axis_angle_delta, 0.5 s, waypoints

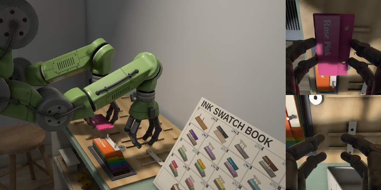R 460 -169 823, -1 0 -100, 100 2 -1, 25, tips 19 -21 147, 18 20 146, -18 21 147, -18 -21 147. L 382 0 830, 1 0 -100, 100 1 1, 52, tips 18 34 146, 18 -35 146, -18 -34 146, -18 34 146. Base. Camera -11 -979 1368, 46 80 -38, 88 -48 5

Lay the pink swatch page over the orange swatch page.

right position: 4.2 -3.6 -2.6; rotation: -0.26 -0.49 -0.83 0.7; gripper: 2.5; index: 0.0 0.0 0.0; middle: 0.0 0.0 0.0; ring: 0.0 0.0 0.0
left position: -1.6 -9.2 -0.4; rotation: -0.22 0.97 -0.05 0.5; gripper: 3.8; thumb: 0.0 -1.4 -0.3; index: 0.0 2.1 -0.5; middle: 0.0 2.1 -0.5; ring: 0.0 -2.0 -0.5
base: 0.0 0.0 0.0
